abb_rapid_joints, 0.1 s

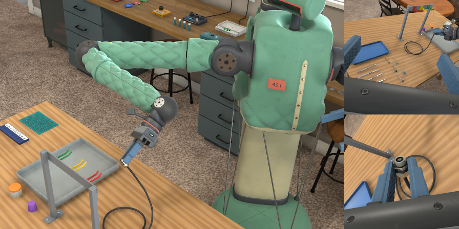R joints 9 88 -8 138 -147 88 122, 610 -540 992, 65 -50 -57, -76 -44 -48, 19. L joints 62 32 -28 114 -87 65 -7, 730 44 1254, 25 -93 -26, -97 -26 0, 110. Torso joints 569. Camera 1790 -261 1978, -82 -9 -56, -13 99 2
T_ROB_R: MoveAbsJ [8.6,88.1,-8.2,138.4,-146.6,87.9,122.4], vmax, fine, tool0;
T_ROB_R: g_MoveTo 19.1;
T_ROB_L: MoveAbsJ [62.4,32.5,-27.9,114.2,-87.1,65.5,-7.2], vmax, fine, tool0;
T_ROB_L: g_MoveTo 110.0;
Set_torso [568.7];

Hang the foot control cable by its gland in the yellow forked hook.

T_ROB_R: MoveAbsJ [10.0,94.9,-12.5,137.4,-149.5,80.2,119.6], vmax, fine, tool0;
T_ROB_R: g_MoveTo 0.0;
